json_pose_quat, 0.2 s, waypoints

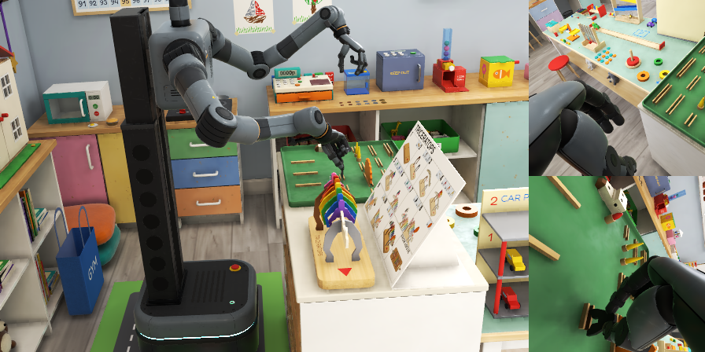R 551 -173 58, 43 -18 -88, 36 93 -1, 1, tips 17 31 123, 24 55 124, 6 44 72, -13 40 64. L 633 275 255, -22 -24 -95, -92 36 12, 42, tips 17 -17 124, 26 -76 125, 6 -76 124, -13 -40 66. Base. Camera 344 -1961 814, -2 92 -40, 100 0 -6
{"right": {"position": [0.551, -0.173, 0.058], "rotation": [0.235, 0.177, 0.955, -0.049], "gripper": 0.001, "thumb": [0.017, 0.031, 0.123], "index": [0.024, 0.055, 0.124], "middle": [0.006, 0.044, 0.072], "ring": [-0.013, 0.040, 0.064]}, "left": {"position": [0.633, 0.275, 0.255], "rotation": [0.160, 0.563, -0.810, 0.038], "gripper": 0.042, "thumb": [0.017, -0.017, 0.124], "index": [0.026, -0.076, 0.125], "middle": [0.006, -0.076, 0.124], "ring": [-0.013, -0.040, 0.066]}, "base": [0.000, 0.000, 0.000]}

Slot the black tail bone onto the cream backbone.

{"right": {"position": [0.551, -0.173, 0.080], "rotation": [0.234, 0.177, 0.955, -0.049], "gripper": 0.000, "thumb": [0.017, 0.033, 0.123], "index": [0.024, 0.052, 0.123], "middle": [0.006, 0.044, 0.069], "ring": [-0.013, 0.040, 0.061]}, "left": {"index": [0.027, -0.076, 0.125], "middle": [0.006, -0.077, 0.124]}}
